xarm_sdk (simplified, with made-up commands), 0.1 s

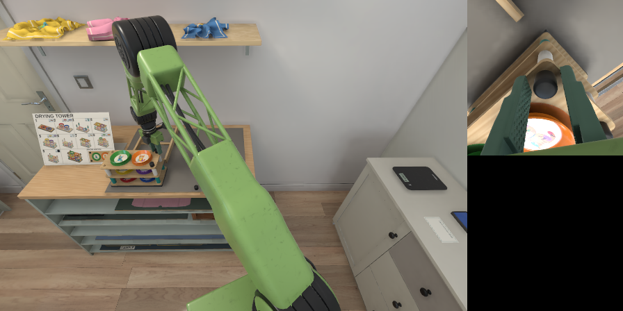R 924 209 156, 0 0 -100, -79 -61 0, 33. Base. Camera 16 163 920, 66 -28 -69, -39 -92 0
arm.set_servo_cartesian([923.9, 208.5, 155.6, 179.9, -0.2, -52.2])
arm.set_gripper_position(270)
base.move(0.0, 0.0, 0.0)

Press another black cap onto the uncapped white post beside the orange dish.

arm.set_servo_cartesian([923.7, 208.7, 156.9, 179.9, -0.2, -52.2])
arm.set_gripper_position(294)
base.move(-0.1, -0.1, 0.0)
